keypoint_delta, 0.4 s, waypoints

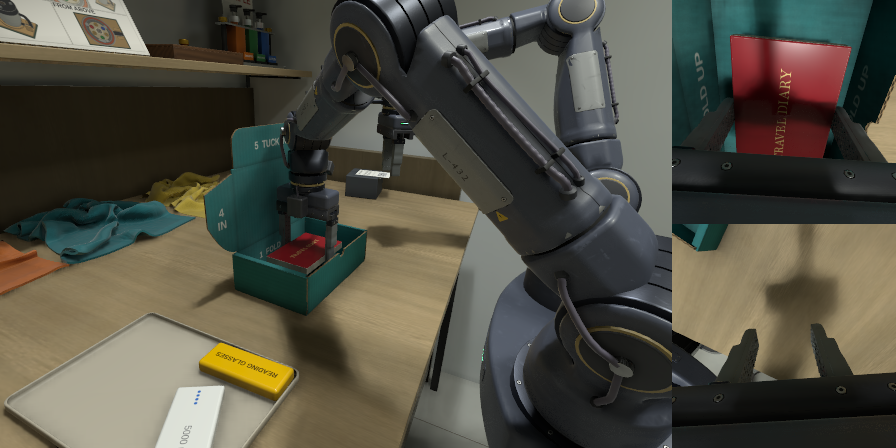R 134 180 832, -1 100 0, -20 0 98, 50. L -45 304 646, 0 100 0, 88 0 -47, 89. Base. Camera 363, 1 36 93, 100 -4 0

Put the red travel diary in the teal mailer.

R500500500499500504501500495 L501538499490500506508499496 B500500500
